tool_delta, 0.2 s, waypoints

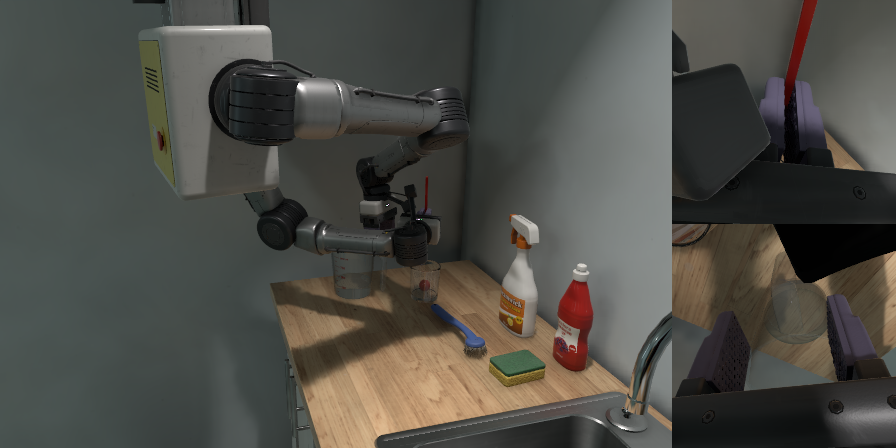R 105 486 1305, 8 99 -6, -58 0 -81, 58. L 213 427 1284, 33 -7 94, 94 0 -33, 5. Base. Camera 663, -1 32 95, 100 2 0

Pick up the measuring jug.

R500500504500500500497 L488500498500500500501
